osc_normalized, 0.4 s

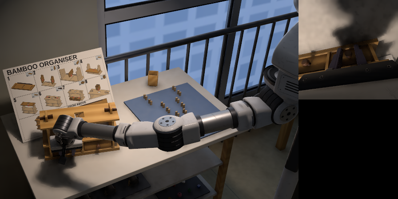R 870 342 32, 33 -26 -91, 63 78 0, 32. Base. Camera -19 1070 1081, 47 -67 -58, -80 -60 3

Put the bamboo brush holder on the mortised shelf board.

[-0.036, 0.029, 0.102, 0.000, 0.000, 0.000, 0.41, 0.000, 0.000, 0.000]
